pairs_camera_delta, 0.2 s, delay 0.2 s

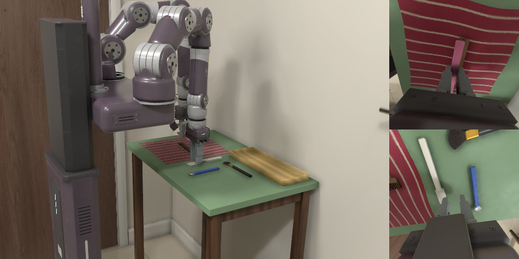R 7 106 1575, -1 95 30, 47 27 -84, 28. L -38 21 1753, -2 96 29, 90 -11 43, 17. Base. Camera 597, 2 -96 -29

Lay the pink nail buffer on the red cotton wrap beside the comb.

R: position x=+0 y=+0 z=+0 | L: position x=+32 y=+23 z=+27 rotation rx=-0.1 ry=+0.4 rz=+0.1 grip=-8 | base forward=+0 left=+0 turn_left=+0.0
